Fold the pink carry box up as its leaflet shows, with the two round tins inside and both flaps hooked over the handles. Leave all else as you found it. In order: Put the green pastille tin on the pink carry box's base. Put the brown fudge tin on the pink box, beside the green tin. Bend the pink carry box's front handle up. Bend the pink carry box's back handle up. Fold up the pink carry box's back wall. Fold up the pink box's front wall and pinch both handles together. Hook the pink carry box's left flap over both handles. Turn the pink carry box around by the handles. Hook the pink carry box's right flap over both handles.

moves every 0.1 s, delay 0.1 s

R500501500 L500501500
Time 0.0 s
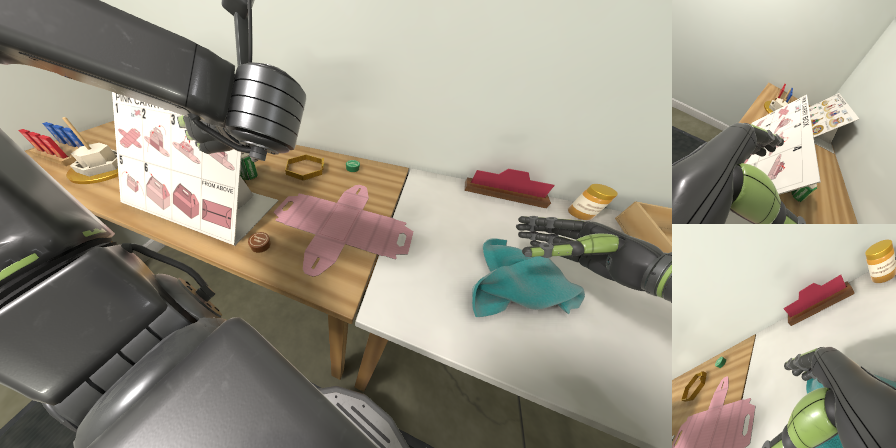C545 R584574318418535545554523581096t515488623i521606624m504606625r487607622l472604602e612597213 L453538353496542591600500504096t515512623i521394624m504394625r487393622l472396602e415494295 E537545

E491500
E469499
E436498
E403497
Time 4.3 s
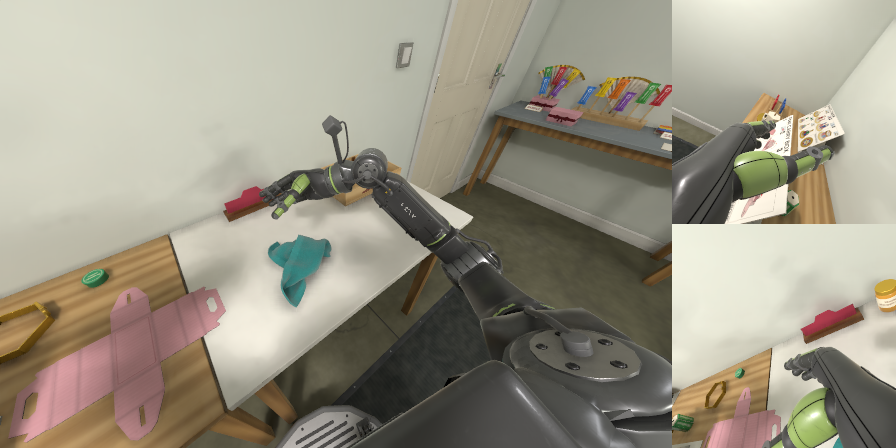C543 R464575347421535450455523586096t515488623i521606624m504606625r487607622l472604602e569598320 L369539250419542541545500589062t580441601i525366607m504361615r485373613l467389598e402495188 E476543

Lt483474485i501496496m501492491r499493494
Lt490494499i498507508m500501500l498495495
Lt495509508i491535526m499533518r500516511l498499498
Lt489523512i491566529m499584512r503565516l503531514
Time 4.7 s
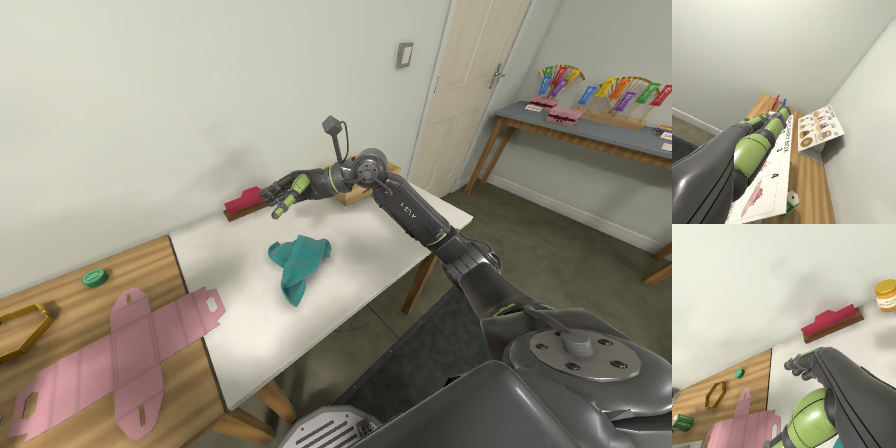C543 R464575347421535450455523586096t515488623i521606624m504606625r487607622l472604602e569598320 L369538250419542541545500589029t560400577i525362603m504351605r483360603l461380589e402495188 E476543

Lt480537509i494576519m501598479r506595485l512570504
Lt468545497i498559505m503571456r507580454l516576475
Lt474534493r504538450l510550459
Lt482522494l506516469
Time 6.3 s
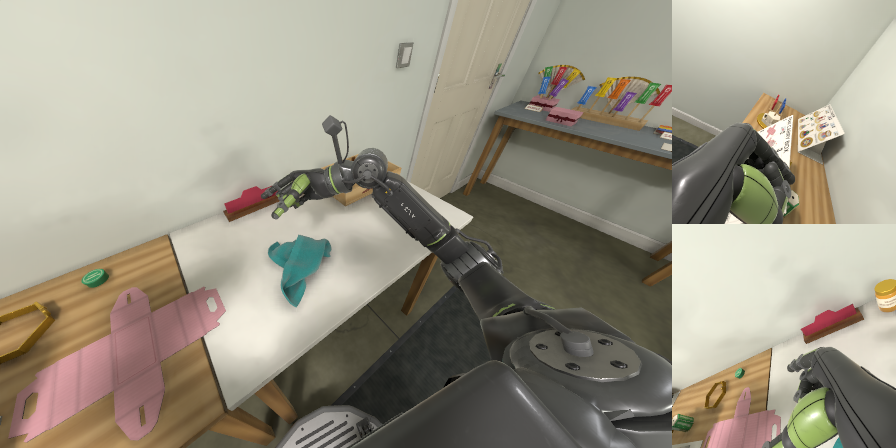C543 R464575347421535450455523586072t515488623i515605624m506543576r490540569l478538564e569598320 L369538250419542541545500589000t521456580i517453624m506456574r490460566l478461560e402495188 E476543

R500499498499500501500l501500498
R499497496498499502500r500500498 Li500501500
R497495495496498503500l500500498e501496503 Li500499500
R496493494493497505500e502493504
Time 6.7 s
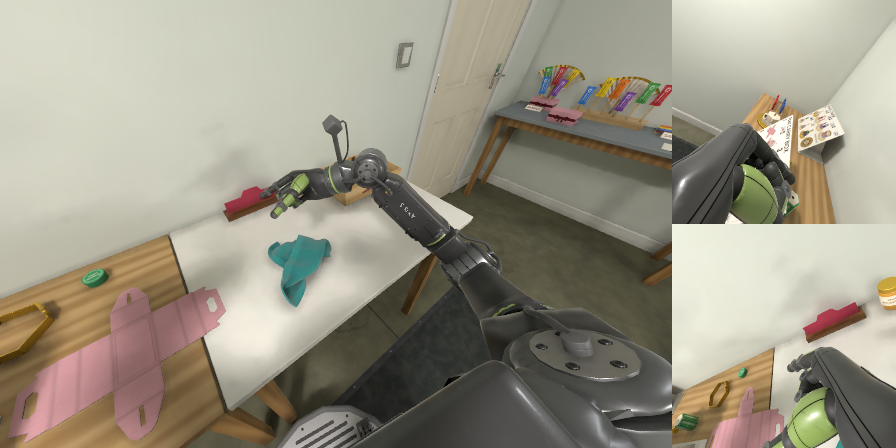C543 R463573346421532448454524585072t515488623i515605624m506544575r490540567l479538562e568598320 L369538250419542541545500589000t521456580i517453624m506456574r490460566l478461560e402495188 E476543

R496490492491496506500e502493504
R496487490489496507500l500501499e502493504
R496485490486496508500e503492504 Li500498501
R496481491484496509500e503491504
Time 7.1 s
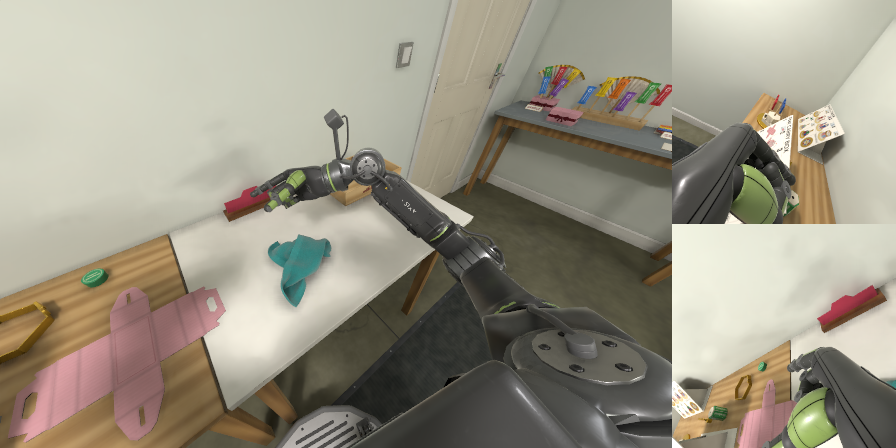C543 R461568342422517440447532578072t515488623i515605624m506544575r490540567l479539560e569596322 L369538250419542541545500589000t521456580i518454624m506456574r490460566l478461560e402495188 E476543

R497478493482496510500e503490504
R498476495479497511500e504489505
R499474499477497512500e505488505
R500473503475498512500e505489504
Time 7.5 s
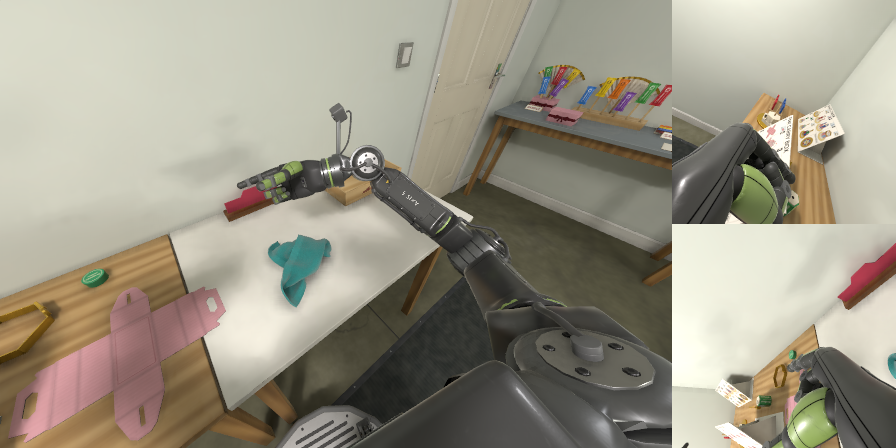C543 R460556339425487435437544564072t515488623i515605624m506544575r490540567l478539560e571592323 L369538250419542541545500589000t521456580i518452625m506456574r490460566l478461560e402495188 E476543

R502471509472499511500e505487504
R504472515470500511500e506486504
R506473522468502511500e507486504
R507475529466504511500e507485504
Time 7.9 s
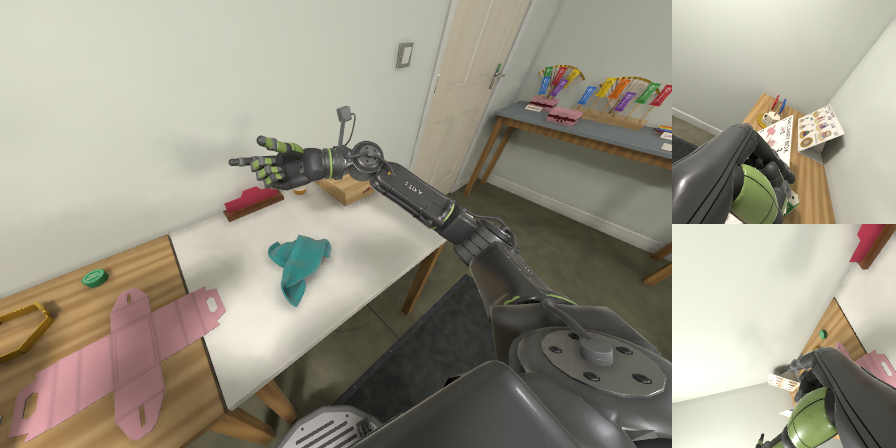C543 R461543345431449448428555542072t515488623i515605624m506544575r490540567l478539560e573587325 L369538250419542541545500589000t521456580i518452625m506456574r490460566l478461560e402495188 E476543

R509478536465505511500e506484504
R512482545463507511500e506485503
R515486553459509511500e506484503
R518490560456511511500e506483503
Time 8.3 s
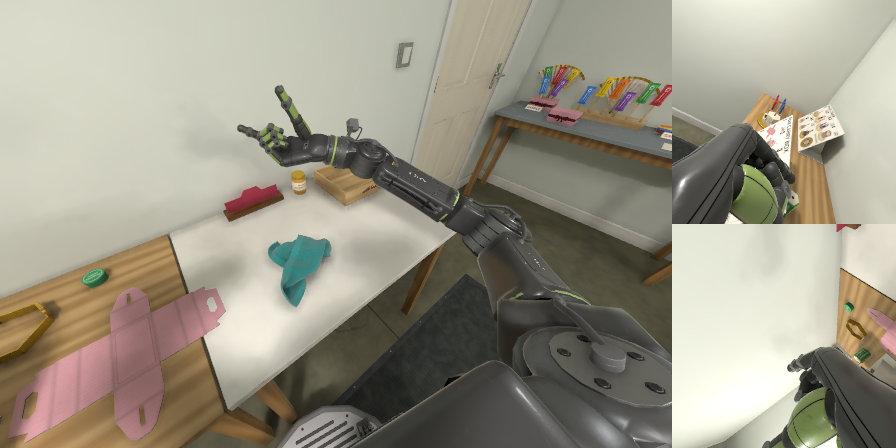C543 R466532367440420498420559513072t515488623i515605624m506544575r490540567l478539560e577579326 L369538250419542541545500589000t521456580i518452625m506456574r490460566l478461560e402495188 E476543

R523497567452513512500e506481503
R529505570450516514500e507478503
R535513568449518515500e507478502
R542523566446520516500e506478502
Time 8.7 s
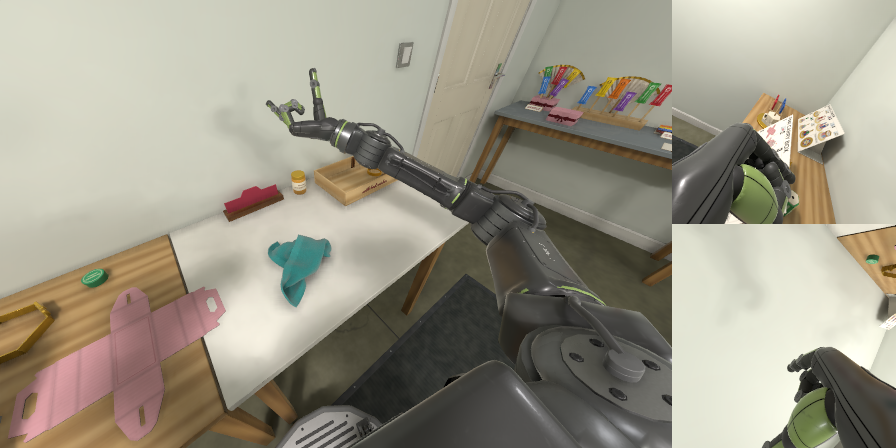C543 R476532394458428555412548495072t515488623i515605624m506544575r490540567l478539560e578574327 L369538250419542541545500589000t521456580i518452625m506456574r490460566l478461560e402495188 E476543

R546528556447521518500e507477501
R545535542451520517500e507479500
R544536530456520517500e507481499
R541537518460520516500e506482499
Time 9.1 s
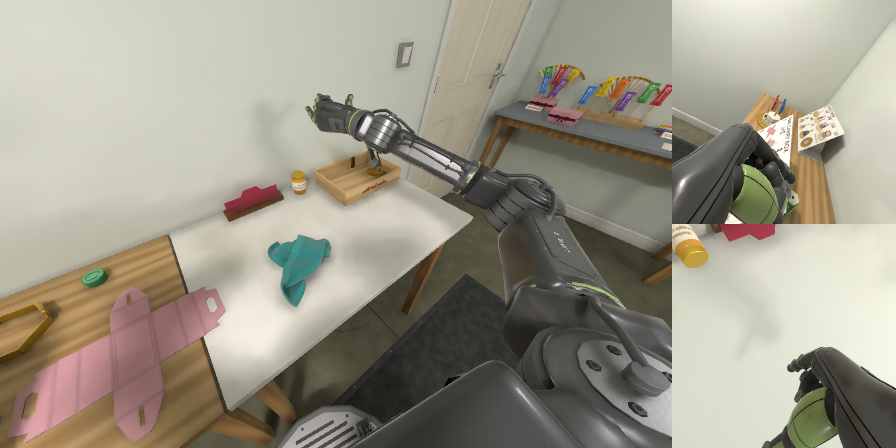C543 R499549420498491600401516499072t515488623i515605624m506544575r490540567l478539560e582563327 L369538250419542541545500589000t521456580i518452625m506456574r490460566l478461560e402495188 E476543

R538535510463519514500e506485498
R534532502466518513500e505487498
R530529496469517512500e504487499
R526525492473516511500e505488498
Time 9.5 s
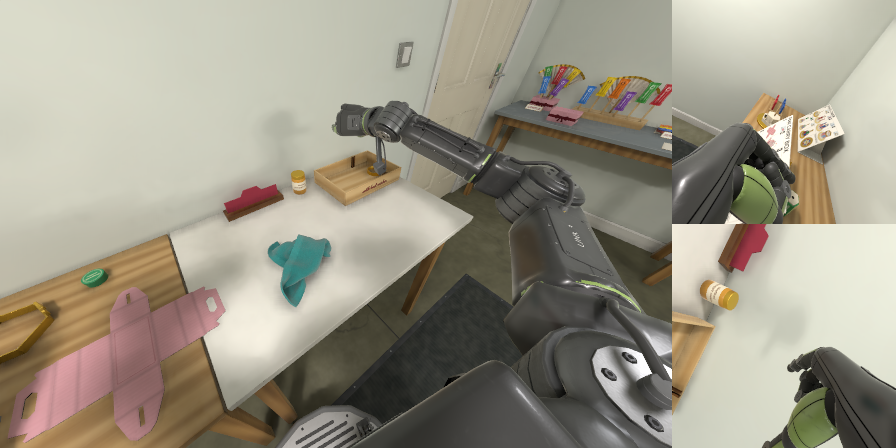C543 R515565422520543588402501522072t515488623i515605624m506544575r490540567l478539560e584557327 L369538250419542541545500589000t521456580i518452625m506456574r490460566l478461560e402495188 E476543

R522521490477514509500e503492500
R517516489481512507500e502492499 Le500499500
R513513490485510505500e501492499
R510509492489507504500
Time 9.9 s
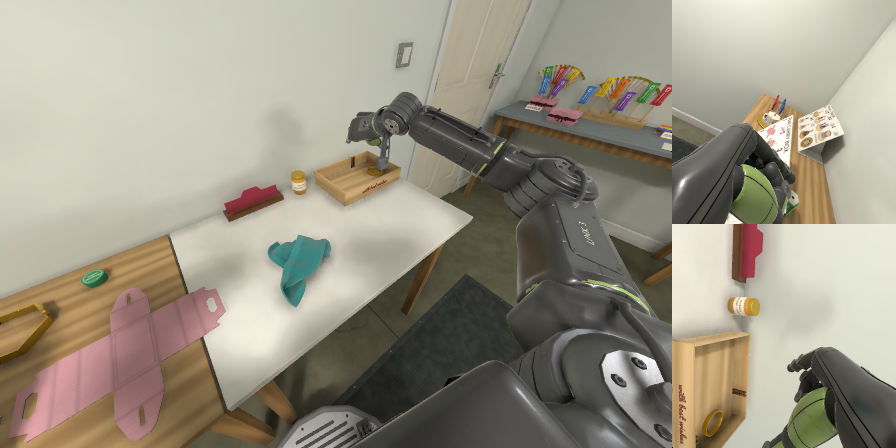C543 R523574417528568567408499539072t515488623i515605624m506544575r490540567l478539560e585554326 L369538250419542541545500589000t521456580i518452625m506456574r490460566l478461560e402495188 E476543

R507506494492505503500
R504502496
hold
R500500499500500500500
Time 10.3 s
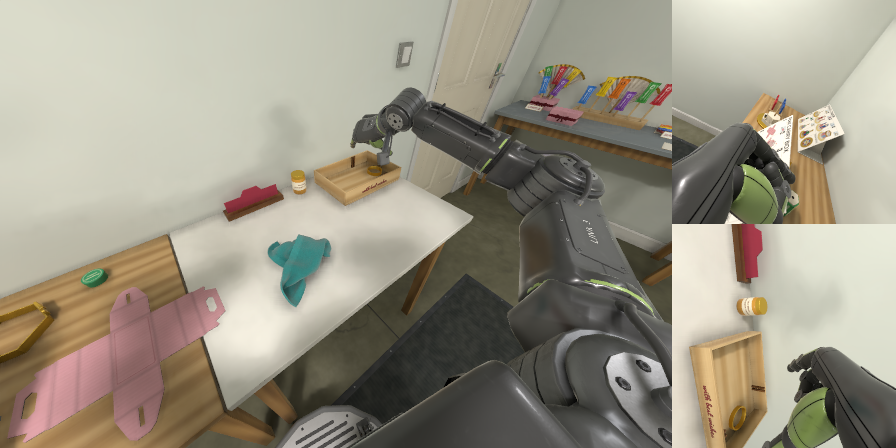C543 R525576415529574561410500544072t515488623i515605624m506544575r490540567l478539560e586554326 L369538250419542541545500589000t521456580i518452625m506456574r490460566l478461560e402495188 E476543

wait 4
R499501498
hold
hold
hold
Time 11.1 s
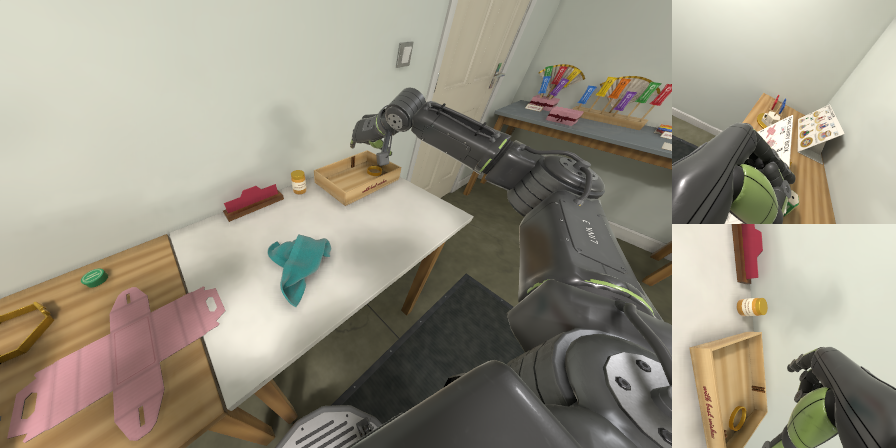C543 R525576415529574561410500544072t515488623i515605624m506544575r490540567l478539560e586554326 L369538250419542541545500589000t521456580i518452625m506456574r490460566l478461560e402495188 E476543

hold
B500503506
B499509516
B498516528
B498523538
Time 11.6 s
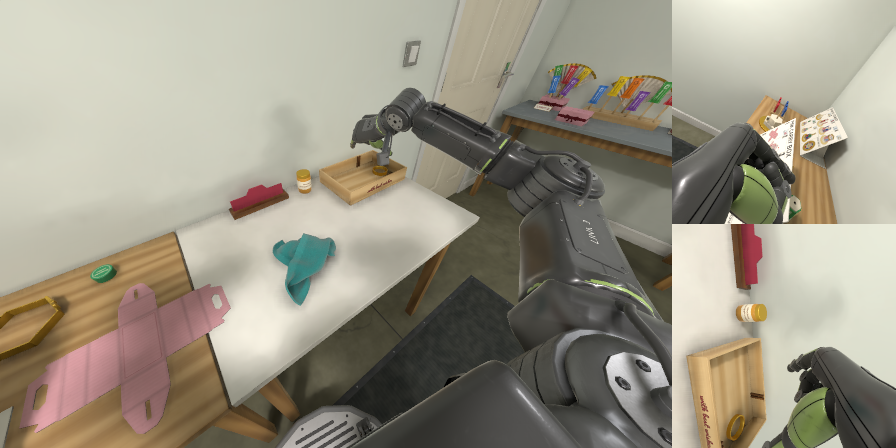C543 R524576415529574560410500544072t515488623i515605624m506544575r490540567l478539560e586554325 L369538249419541541545500589000t521456580i518452625m506456574r490460566l478461560e401495188 E476543

B497529548
R498499498 B496533556
B495537564
B494541571
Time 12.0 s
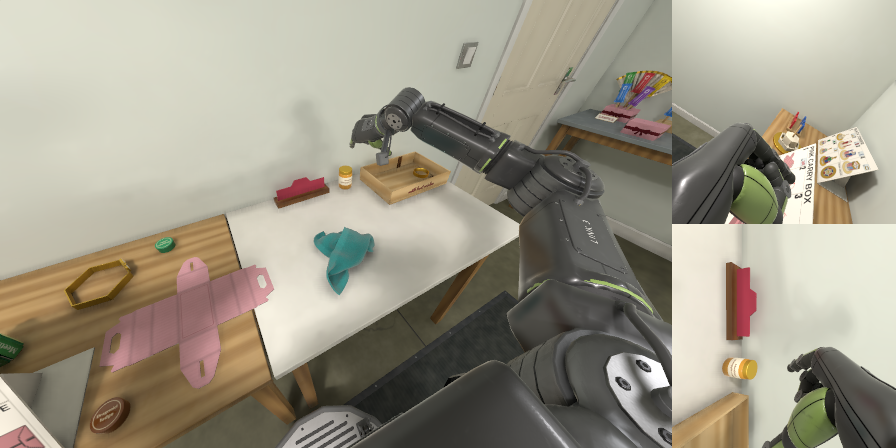C543 R524576415529574560410500543072t515488623i515605624m506544575r490540567l478539560e586554325 L369538249419542541545500589000t521456580i518452625m506456574r490460566l478461560e402495187 E476543

B494544575
B493545578
B493546579
B493545578
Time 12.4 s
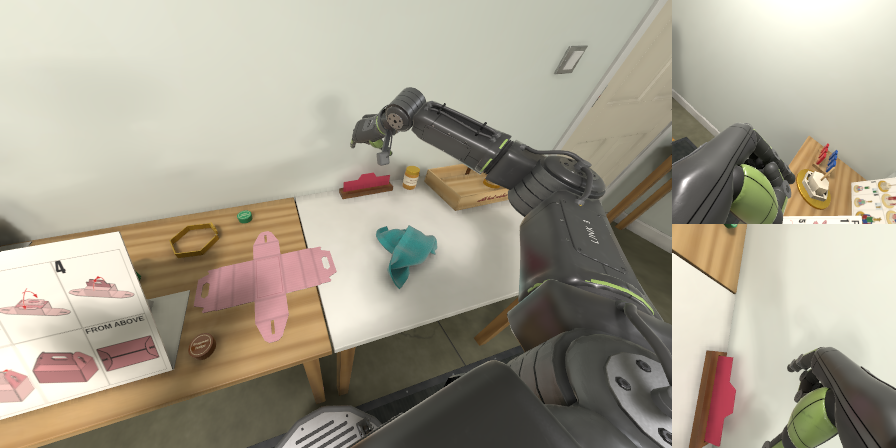C543 R525576415529574560410500544072t515488623i515605624m506544575r490540567l478539560e586554325 L369538249419542541545500589000t521456580i518452625m506456574r490460566l478461560e402495187 E476543

B494544576
B494542572
B495539567
B496535560
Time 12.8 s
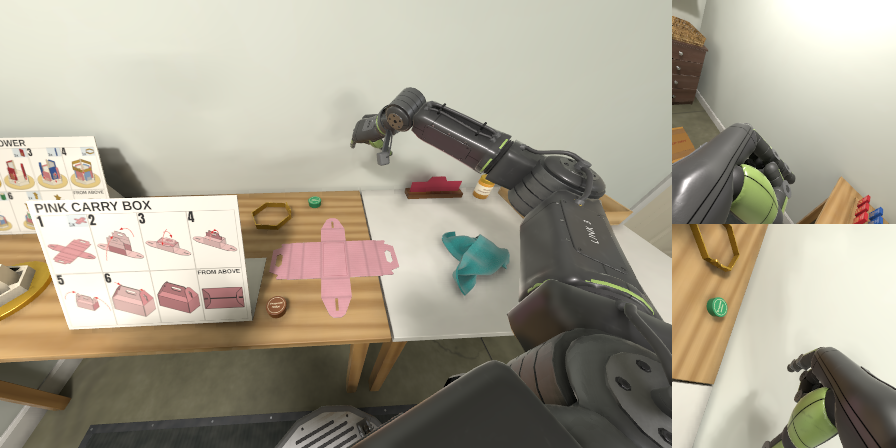C543 R525576415530574560410500544072t515488623i515605624m506544575r490540567l478539560e591554324 L369538249419542541545500589000t521456580i518452625m506456574r490460566l478461560e403495191 E476543

B496530552
B497525542
B498518532
B499512521
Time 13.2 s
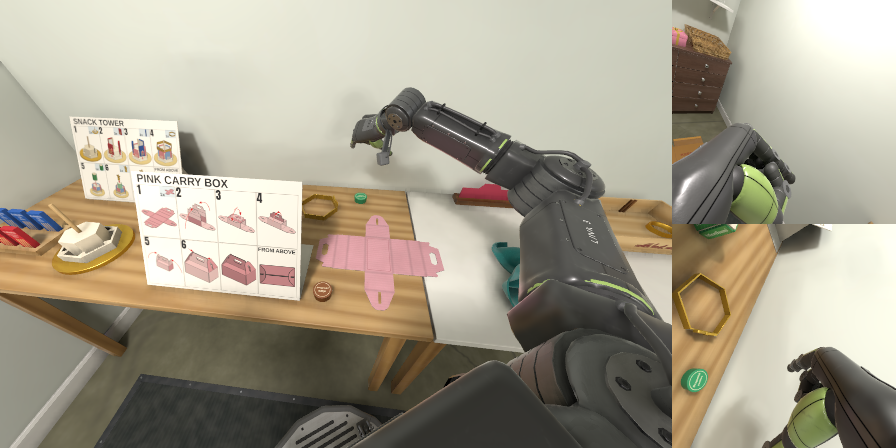C543 R525575415530574561410500544072t515488623i515605624m506544575r490540567l478539560e587554326 L369538250419542541545500589000t521456580i518452625m506456574r490460566l478461560e403495188 E476543

B499505510
hold
hold
hold
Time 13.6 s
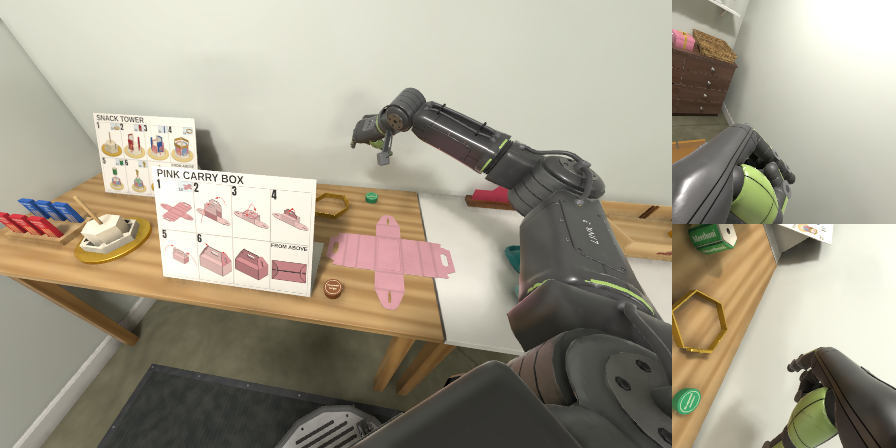C543 R525576415530574560410500544072t515488623i515605624m506544575r490540567l478539560e586554326 L369538250419542541545500589000t521456580i518452625m506456574r490460566l478461560e402495188 E476543

hold
hold
hold
hold
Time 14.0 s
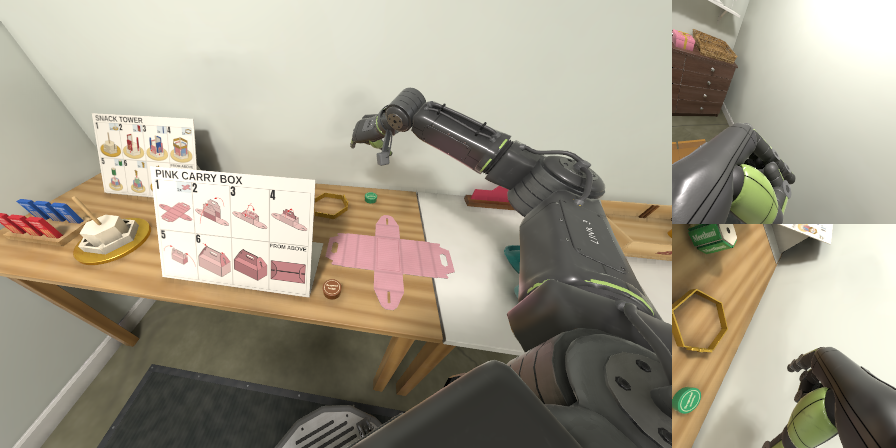C543 R525576415529574561410500544072t515488623i515605624m506544575r490540567l478539560e586554326 L369538250419542541545500589000t521456580i518452625m506456574r490460566l478461560e402495188 E476543

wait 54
L500502499500500499500
L500506498501500497500
L500511497503500494500e499503493
L500517495505499490500e499505490
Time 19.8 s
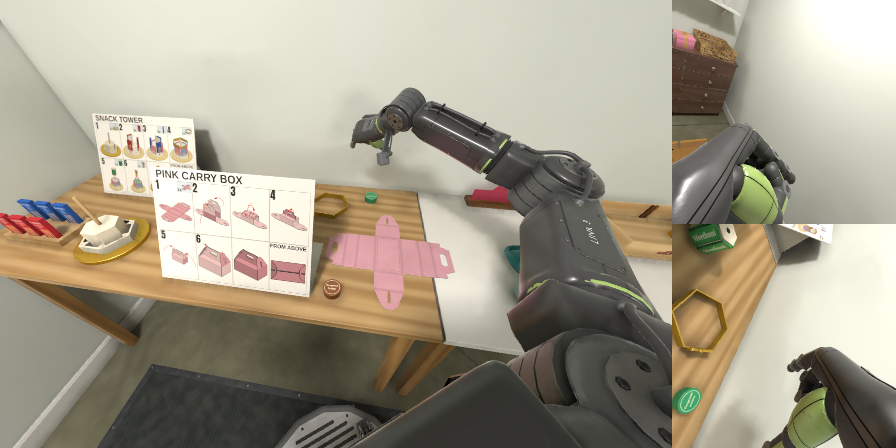C543 R525576415529574561410500544072t515488623i515605624m506544575r490540567l478539560e586554326 L369539250420543541545499589000t521456580i518452625m506456574r490460566l478461560e401495187 E476543

L502522495506499486500e498507487
L504527496508499482500e496510485
L508531498510499478500e495513483
L513535501513499474500e494516481
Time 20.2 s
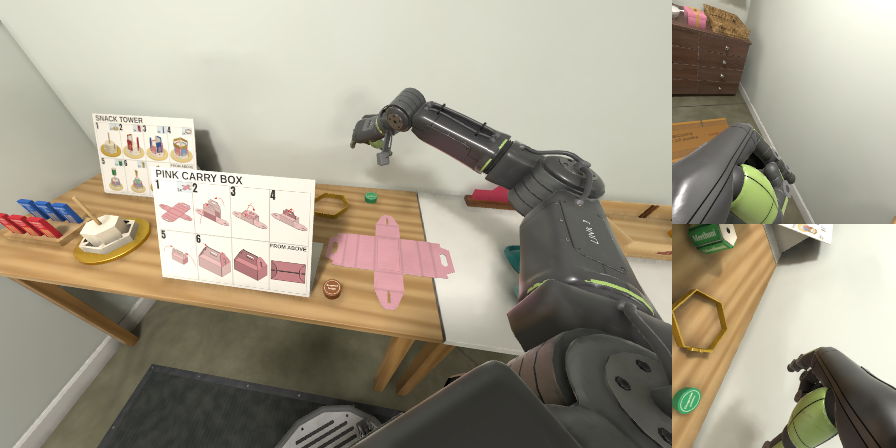C543 R525576415529574561410500544072t515488623i515605624m506544575r490540567l478539560e586554326 L370548248429554544542482589000t521456580i518452625m506456574r490460566l478461560e400499183 E476543

L519536504515499471500e493519480
L525535508518499469500e492522480
L533532514520499466500e491525480
L540525520523498462500e490528481
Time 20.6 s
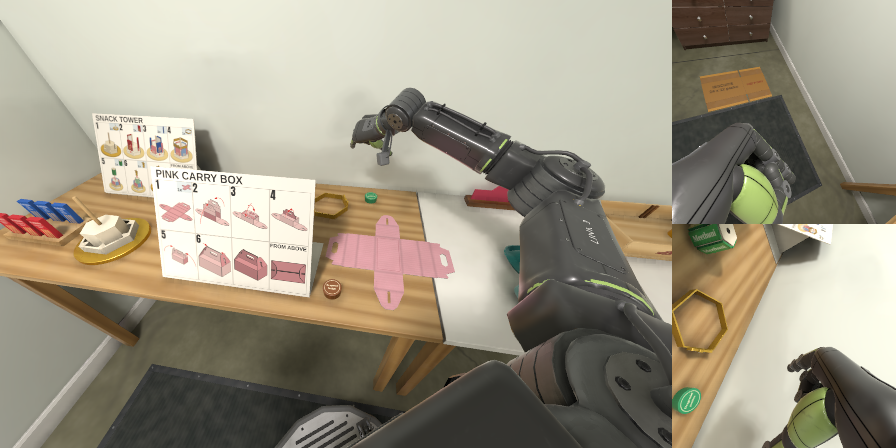C543 R525576415529574561410500544072t515488623i515605624m506544575r490540567l478539560e586554326 L382565252458568560522443579000t521456580i518452625m506456574r490460566l478461560e396509173 E476543

L546515526525498460500e488531483
L550504531527497458500e487533486
L551490535528496455500e486536489
L549475536528495453500e485537493
